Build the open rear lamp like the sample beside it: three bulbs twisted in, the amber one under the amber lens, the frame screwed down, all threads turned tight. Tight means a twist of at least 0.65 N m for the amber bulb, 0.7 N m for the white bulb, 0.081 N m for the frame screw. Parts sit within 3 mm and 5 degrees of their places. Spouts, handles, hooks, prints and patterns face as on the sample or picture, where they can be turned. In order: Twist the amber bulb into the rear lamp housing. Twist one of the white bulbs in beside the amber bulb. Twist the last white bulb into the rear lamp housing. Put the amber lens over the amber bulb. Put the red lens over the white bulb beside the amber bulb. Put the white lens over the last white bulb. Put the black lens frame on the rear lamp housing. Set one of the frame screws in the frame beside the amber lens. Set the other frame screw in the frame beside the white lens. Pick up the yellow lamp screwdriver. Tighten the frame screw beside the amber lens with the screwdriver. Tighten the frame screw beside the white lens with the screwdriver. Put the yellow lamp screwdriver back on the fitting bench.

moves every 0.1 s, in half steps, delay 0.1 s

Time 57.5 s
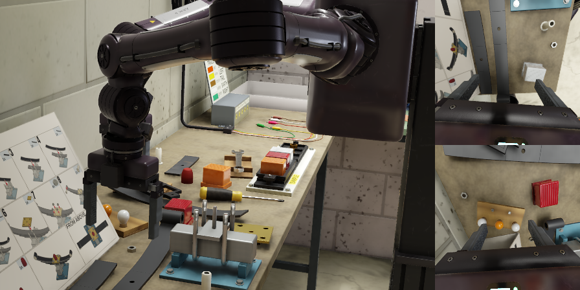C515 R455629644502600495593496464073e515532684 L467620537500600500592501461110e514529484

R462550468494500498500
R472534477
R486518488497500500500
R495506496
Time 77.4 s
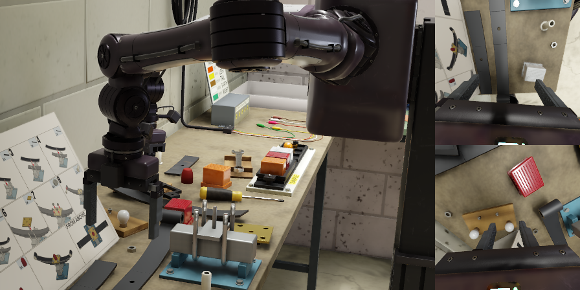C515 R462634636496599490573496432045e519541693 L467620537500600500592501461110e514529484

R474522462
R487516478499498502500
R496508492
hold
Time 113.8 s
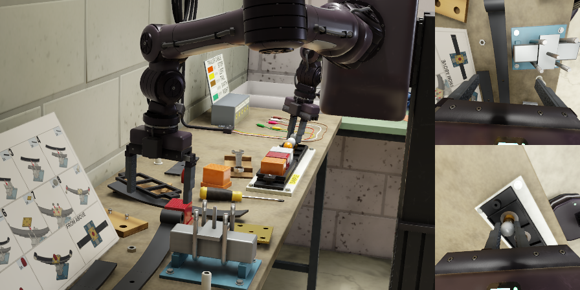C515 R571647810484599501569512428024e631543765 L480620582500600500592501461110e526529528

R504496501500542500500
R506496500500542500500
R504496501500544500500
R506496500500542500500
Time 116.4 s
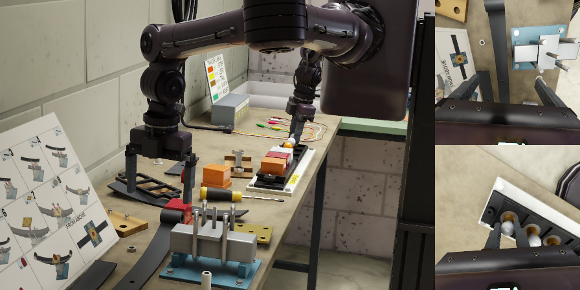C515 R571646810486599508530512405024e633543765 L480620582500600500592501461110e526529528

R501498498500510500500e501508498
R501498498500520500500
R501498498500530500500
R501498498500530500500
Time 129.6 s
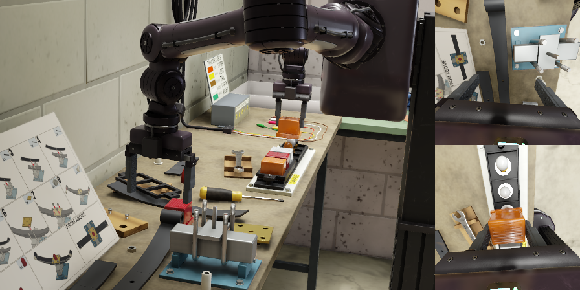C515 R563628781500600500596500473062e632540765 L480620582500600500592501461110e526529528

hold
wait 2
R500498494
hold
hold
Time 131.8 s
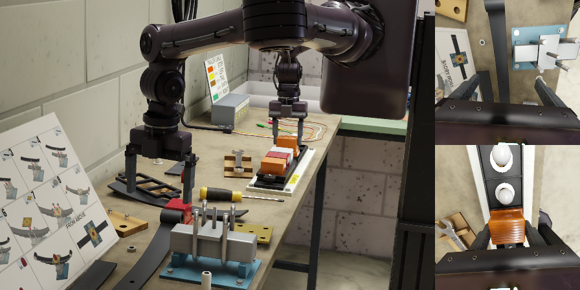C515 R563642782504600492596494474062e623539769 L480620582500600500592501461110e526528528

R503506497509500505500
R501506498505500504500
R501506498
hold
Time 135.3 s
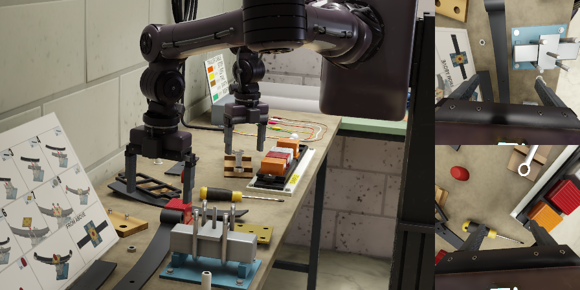C515 R525632712500600500587500549087e569541770 L480620581500600500592501461110e526529528

R453498410500470500500e396480434
R452500408499470502500e407498427
R452498408499470502500e419500426
R454498409499470502500e423480414
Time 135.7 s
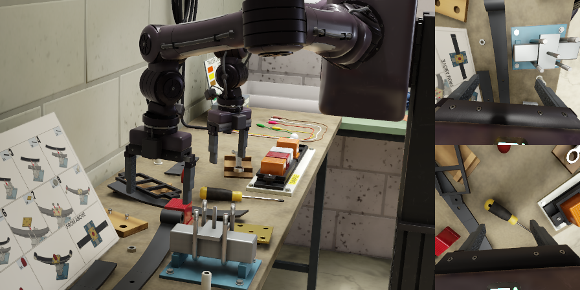C515 R514632692500600501573500568087e546536755 L479620581500600500592501461110e526530528

R453500410500470500500e431480411
R451498409500470500500e441490408
R453498410499470502500
R453498410499470502500
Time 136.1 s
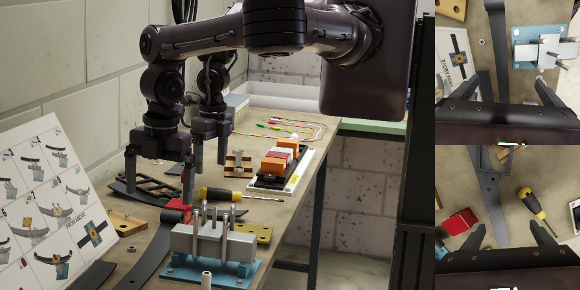C515 R502632671500600501556499583087e530533735 L479620581500600500592501461110e526530528

R454504412497470500500
R454510414499472502500
R461518425499474502500
R469522437500478500500
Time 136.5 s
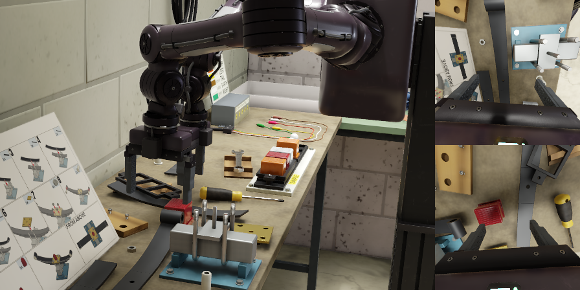C515 R492634652500600500536500593087e522535715 L479620581500600500592501461110e526530528

R480520459500484500500
R490514478499490502500
R498506493
R502500501
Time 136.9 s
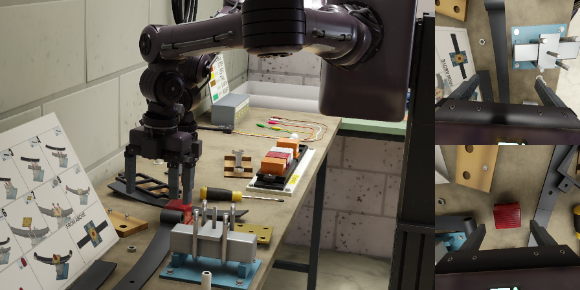C515 R487638643500600500525500597087e521538702 L479620581500600500592501461110e526530528

hold
hold
hold
hold
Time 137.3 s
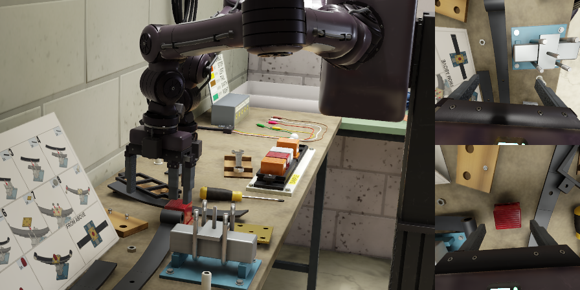C515 R487638644500600500526500597087e521538702 L479620581500600500592501460110e526530528

R503500503
R503500505
hold
R505498504
hold
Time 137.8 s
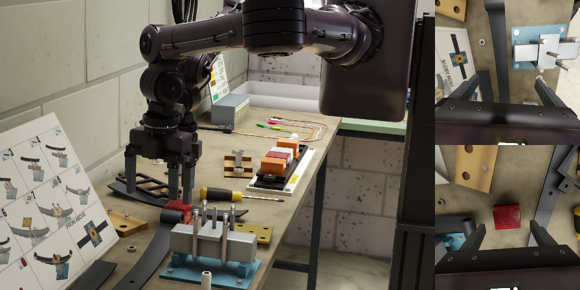C515 R487638644500600500526500597087e521538703 L479620581500600500592501461110e526530528

hold
R502508501
R502522501
R502534501
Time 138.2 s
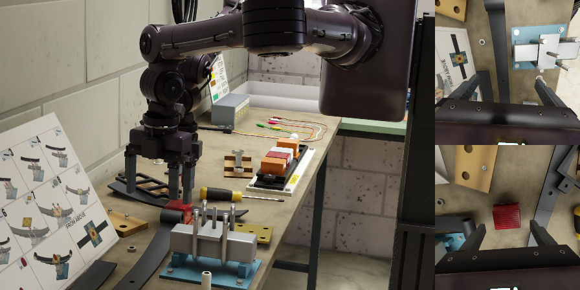C515 R487639644500600500526500597087e521538703 L479620581500600500592501461110e526530528

R500540500
R500538500
R503532503
R503520503
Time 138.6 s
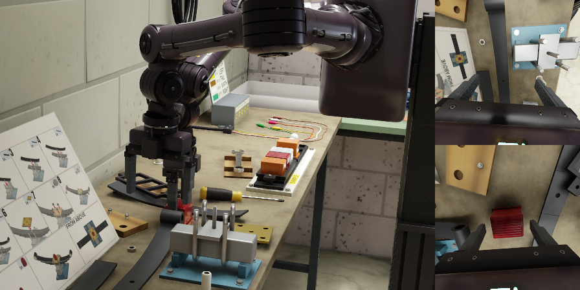C515 R487647644500600500526500597087e521543700 L479620581500600500592501461110e526530528

R503510503
hold
hold
R502498501500500500497
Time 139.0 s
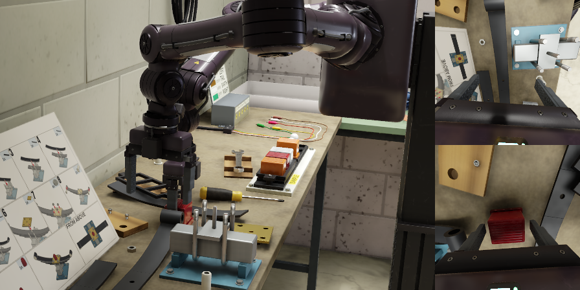C515 R487651644500600500526500597087e521545700 L479620581500600500592501461110e526530528

hold
hold
hold
hold
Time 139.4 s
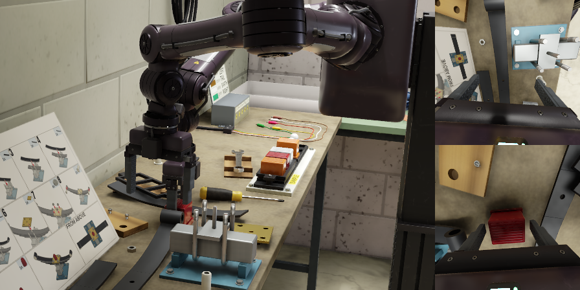C515 R487651644500600500526500597084e521545700 L479620581500600500592501461110e526530528

R504498501500500500497
hold
R503498503499500502497
hold
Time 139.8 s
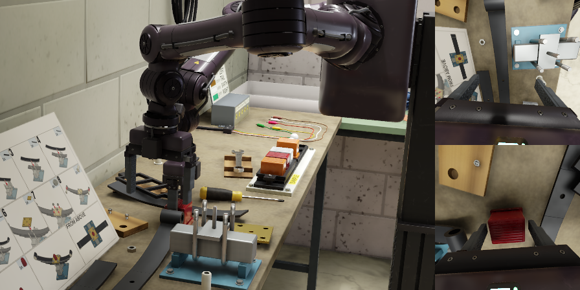C515 R487650644500600500526500597077e521545700 L479620581500600500592501461110e526530528

R502498501500500500497
hold
R503500500502500501497
hold
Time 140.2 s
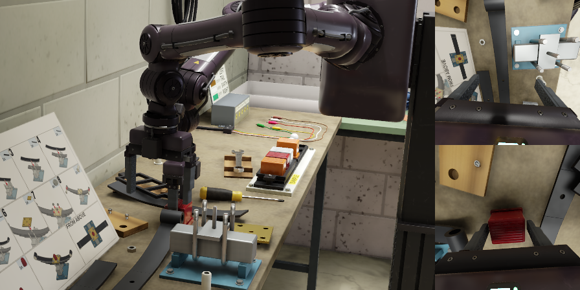C515 R487650644500600500526500597071e521545700 L479620581500600500592501461110e526530528

R503498503500500500497
hold
R503498503500500500497
hold
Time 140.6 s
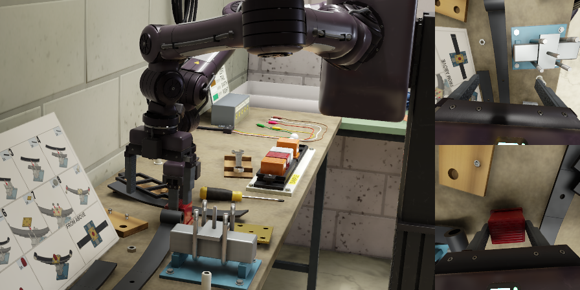C515 R487651644500600500526500597065e521545700 L479620581500600500592501461110e526530528

R503498503500500500497
hold
R502498501499500502497
hold
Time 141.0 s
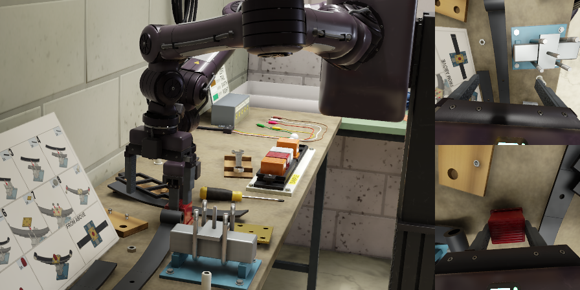C515 R487650644500600500525500597062e521545700 L479620581500600500592501461110e526530528

R502498501500500500500
hold
R504500501
hold
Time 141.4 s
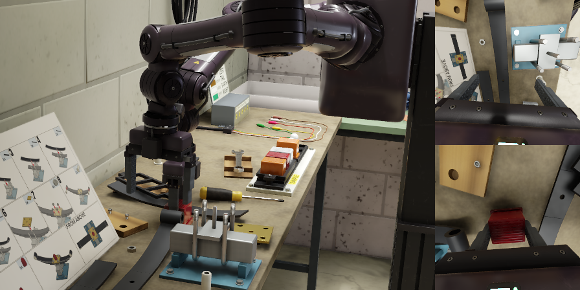C515 R487650644500600500526500597062e521545700 L479620581500600500592501461110e526530528

hold
hold
R503492503
R503482503
R505466507500502500500e500474506
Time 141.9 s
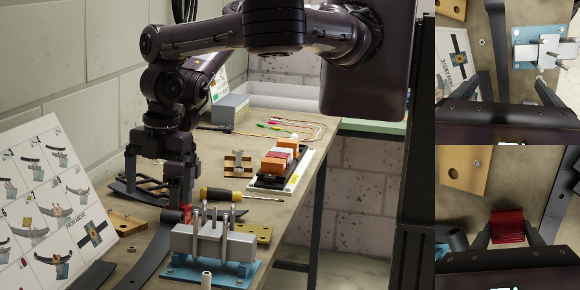C515 R487650644500600500525500597062e521545700 L479620581500600500592501461110e526530528

R508450512500506500500
R515436523500510500500
R522428536500516500500
R528428550500522500500
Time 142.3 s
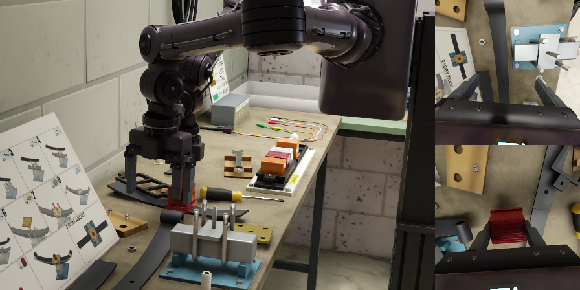C515 R489638648500600500531500595062e521538705 L479620581500600500592500461110e526529528

R535438561500524500500e517454570
R540458573500526500500e523454569
R545474580500526500500e529472580
R548488585498526499500e534490581
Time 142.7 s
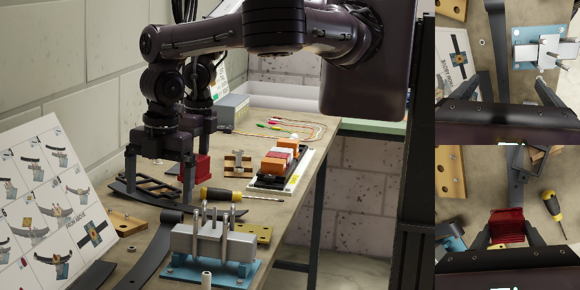C515 R496626662499600500549500587062e525528721 L479620581500600501592501460110e526530528

R550498589500526497500
R549500591501526498500
R550498592500524500500
R550498592500524500500
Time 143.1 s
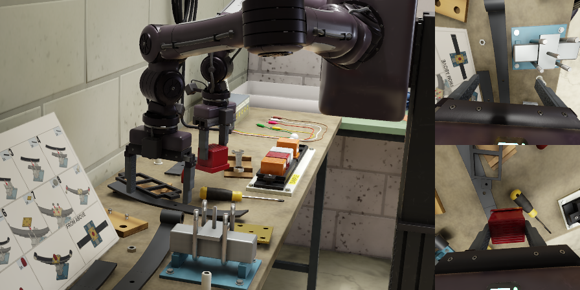C515 R507626682500600500565500576062e534527740 L479620581500600500592501461110e526530528

R549498591500526500500e568496571
R550500589501526498500
R550500589501526498500
R549500591500524500500
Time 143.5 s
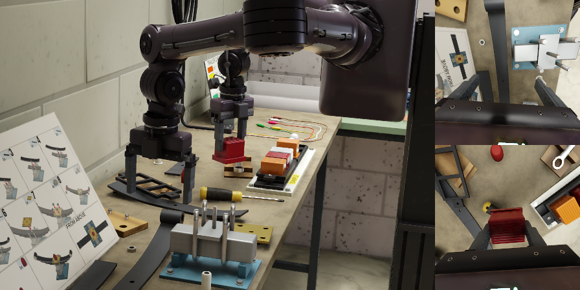C515 R518626702500600500579500562062e550527758 L480620581500600500592501461110e526530528

R549498591500524500500
R550498592502526501500
R552500591500526500500
R550500589500526500500
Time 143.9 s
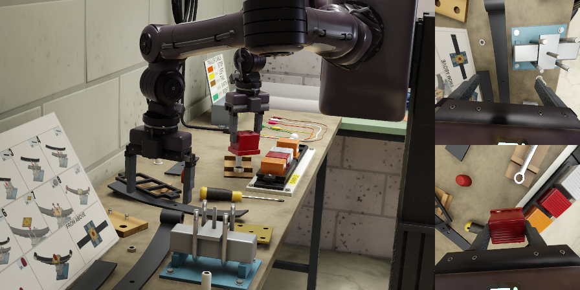C515 R528626722499600500589501545062e573530770 L480620581500600500592501461110e526530528

R549498591501526498500
R550498589501526498500
R547498590503526500500
R547498590502524501500
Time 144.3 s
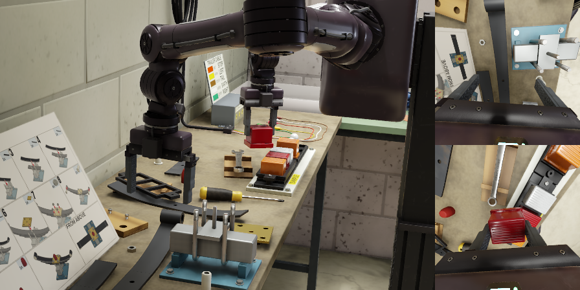C515 R539626742500600500597500526062e599537774 L480620581500600500592501461110e526530528

R549500588500524500500
R549500588500526500500
R549500588501526498500e558508484
R549498588501526498500e547492485
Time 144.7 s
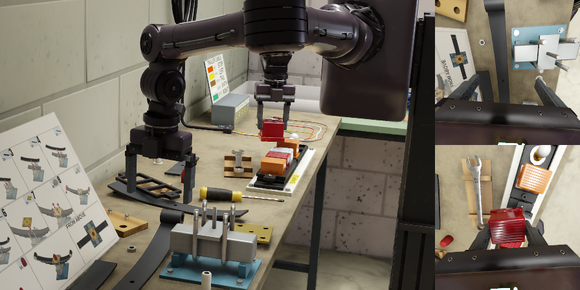C515 R549626762499600499600501507062e619544771 L480620582500600500592501461110e526530528

R549500588500526500500e541486485
R549500588502526501500e532482487
R547502587503524500500e521476491 Le497494503
R542506577500522500500e510474495
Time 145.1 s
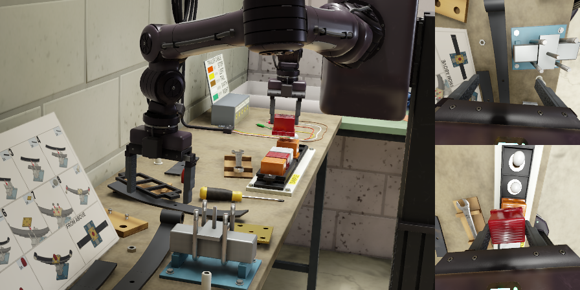C515 R560626782500600500599500487062e629541767 L480620582500600500592500461110e526529528

R537508565500520500500e503478497
R525506545502514501500e497486500
R516504524501508498500e496492502
R507500511
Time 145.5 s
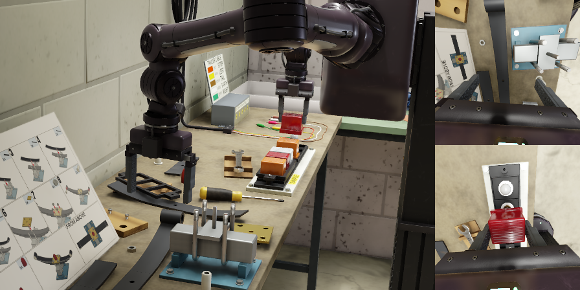C515 R567628795500600500597500474062e631537766 L480620582500600500592501460110e526529528

hold
R500498497502500501500
hold
hold
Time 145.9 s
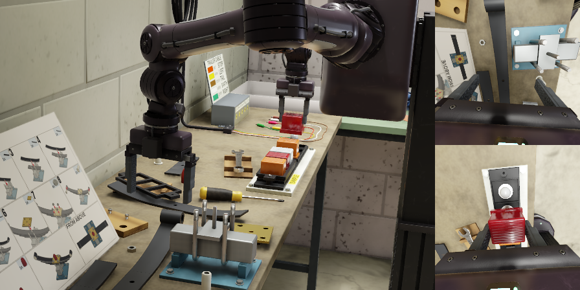C515 R567628796500600500596500473062e630536766 L480620582500600500592500461110e526529528

hold
hold
R501498496
hold
R501498496
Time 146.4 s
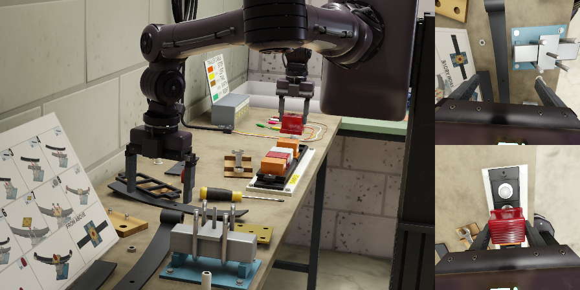C515 R567628795500600500596500474062e630536766 L480620582500600500592501461110e526529528

hold
hold
hold
R501510498496500499500
R501524498493500496500
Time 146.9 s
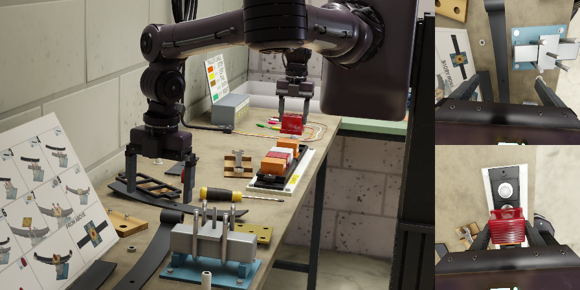C515 R567628795500600500596500474062e630536766 L480620582500600500592501461110e526529528

R500540500488500495500
R502550501487500494500
R500542500491500495500
R501528498494500498500
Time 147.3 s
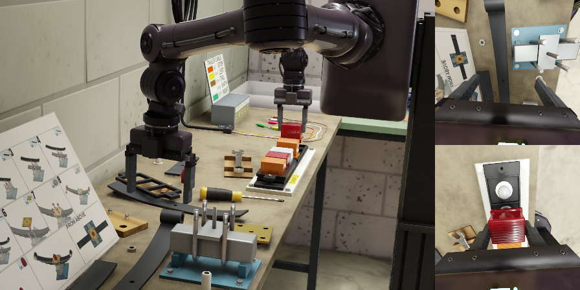C515 R567637796504600492596494474062e624538769 L480620582500600500592501461110e526529528

R501516498
R503510497
R500504500
R497500503
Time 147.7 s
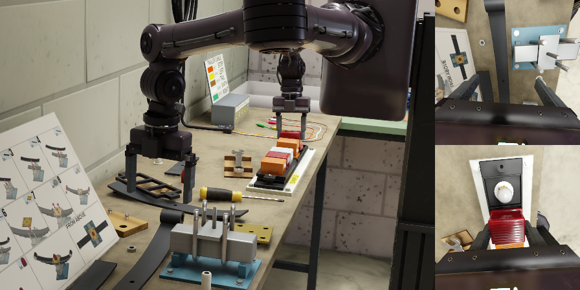C515 R567642796505599489596492474062e620539770 L480620582500600500592501461110e526529528

R497500503503500500500
R500500500506500502500
R501502498510500506500
R501504498513500506500
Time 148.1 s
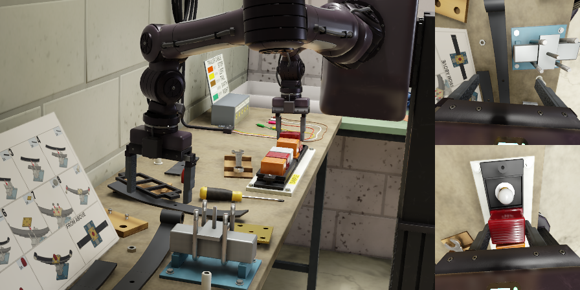C515 R567642796505599491596493474062e620539770 L480620582500600500592501461110e526529528

R501506498512500505500
R501506498509500505500
R501506498
R501504498503500503500
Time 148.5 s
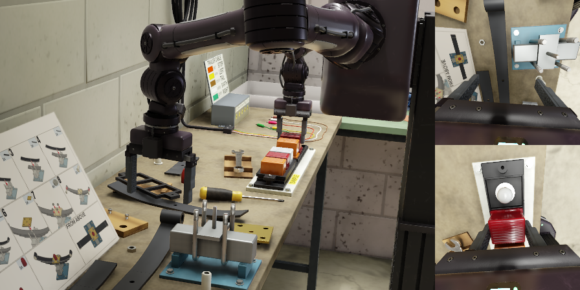C515 R567644796501600499596499474062e624537769 L480620581500600500592501461110e526529528

R501502498
hold
hold
R500498500500500500517
hold
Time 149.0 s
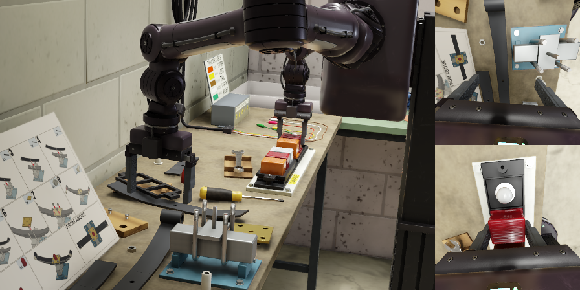C515 R567645796500600500596500474062e625537769 L480620582500600500592501461110e526529528

hold
hold
hold
hold
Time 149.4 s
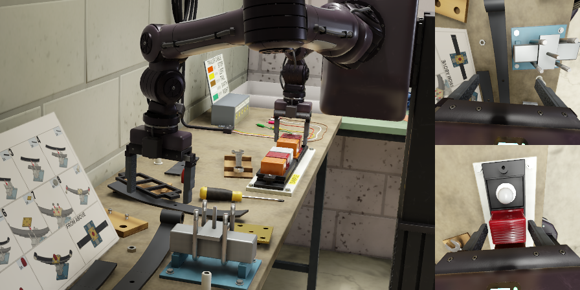C515 R567645796500600500596500474079e624537769 L480620582500600500592501461110e526529528

hold
hold
R503490497 L502500494500496500476
R503482497 L502502488500490500500
R500468497 L500506479500484500500
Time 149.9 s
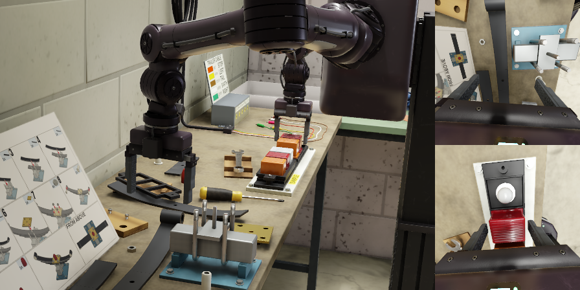C515 R567643796500600500596500474079e625537769 L480620581500600500593500463110e526529528

R498458493500496500500 L499506470500476500500
R492456485500488500500 L497506469500468500500
R482460477500482500500 L493504471500466500500
R473470470500474500500 L490504471500464500500
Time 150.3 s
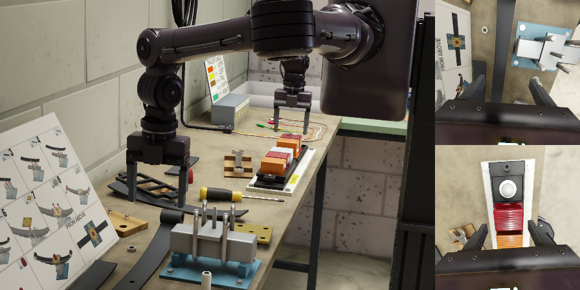C515 R565635794500600500598500479079e627536767 L479621575500600500598500482086e529531526

R467480462500468500500 L489504473500464500500
R464484459500466500500 L488504474500464500500
R462486458500464500500 L488504474500464500500
R465486458500464500500 L489504473502462501500
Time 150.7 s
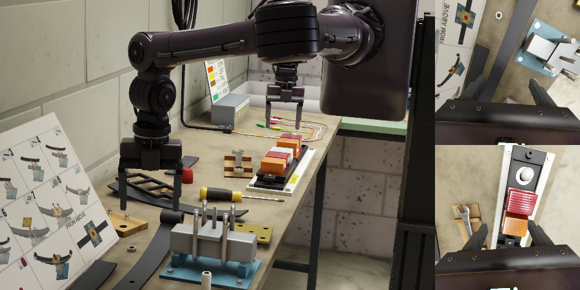C515 R558631786500600500600500504079e625536768 L476622570500600500599500510086e530533525

R465484458500464500500 L489502473502464501500
R465484458500464500500 L491502474500464500500
R464486459500464500500 L491504474500464500500
R464486459500464500500 L488504474500464500500
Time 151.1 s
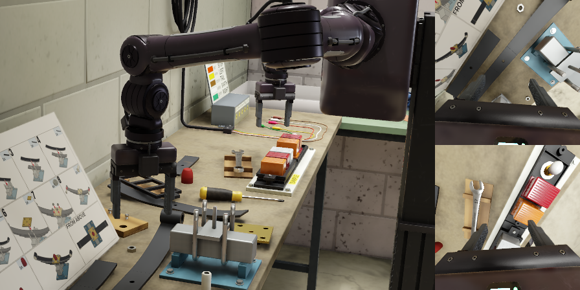C515 R549627777500600501595500531079e620538770 L473623564500600501593500538086e532534524

R464486459500464500500 L488502474500464500500
R465486458500464500500 L489502475500464500500
R467486459500466500500 L491504474500464500500
R468486463499468502500 L494502476499468502500
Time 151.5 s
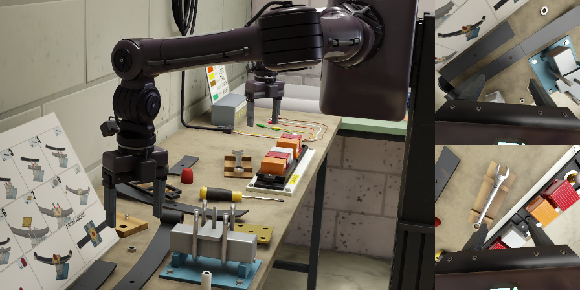C515 R541624767500600501583500556079e613540772 L470624558500600501578500562086e532535524

R472488466497472500500 L500500479499470502500
R470488467500472500500 L504500480500470500500
R469486466500468500500 L509500476500468500500
R467484464500466500500 L513500475500466500500
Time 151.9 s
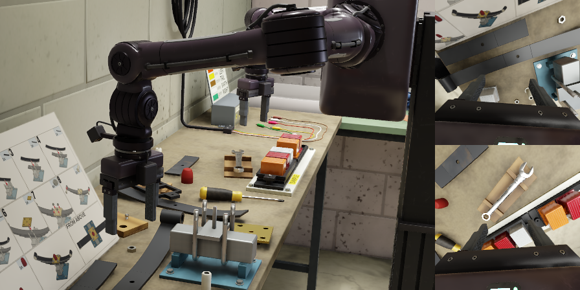C515 R534622760500600500567500574079e605542774 L470625553500600500561500579086e534536523

R470486464500470500500 L516498474500464500500
R478490471500476500500e460480501 L516498474500462500500e508506496
R487494481500484500500e473482501 L516498474500464500500e516512493
R492496491500490500500e482490500 L518500476500464500500
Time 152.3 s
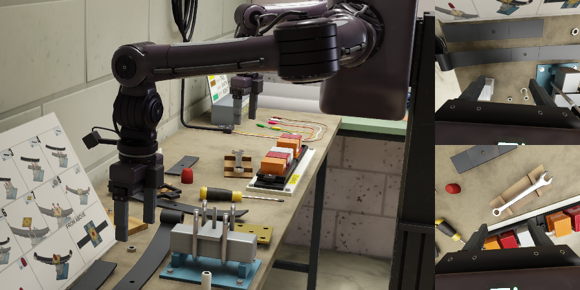C515 R528620753500600500551500586079e596538774 L472625548500600500540500592086e538538521

L518500476500464500500
L515496476500464500500
L518498476500464500500
L518498476500464500500
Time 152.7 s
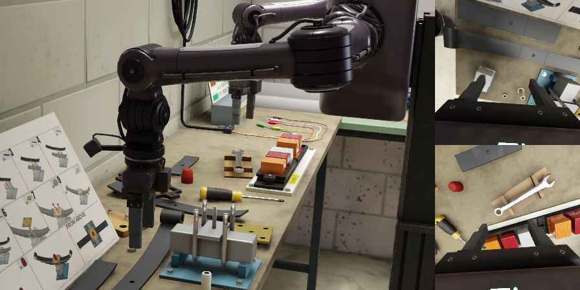C515 R526619752500600500547500588079e594537774 L476625542500600501509499600086e543541519

L516498474500464500500
L516500474500464500500
L517500477500464500500
L518498476498464499500
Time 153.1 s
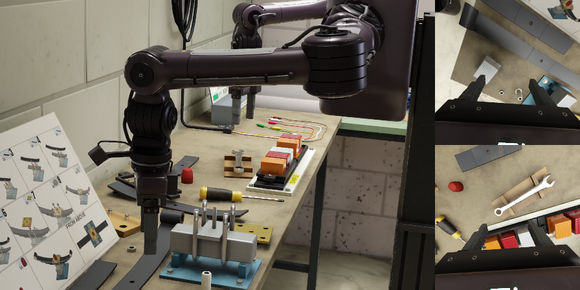C515 R526619752500600500547500588079e594537774 L479625537500600501481499598086e548543518

L516498474498464499500
L515498476500464500500e514496496
L517498477500464500500e517494496
L518500476500464500500e517494496
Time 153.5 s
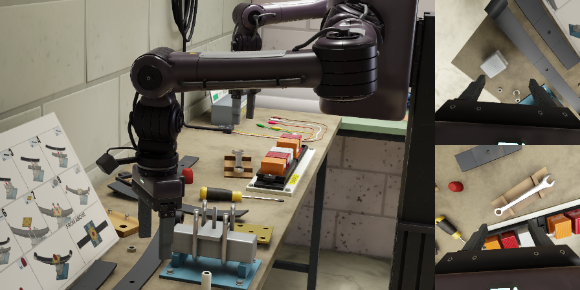C515 R526619752500600500548500588079e594537774 L482625531500600501454500589086e552544517

L515500476500464500500
L514504478500464500500
L512512479500464500500e505490497
L511524483500464500500e501488498
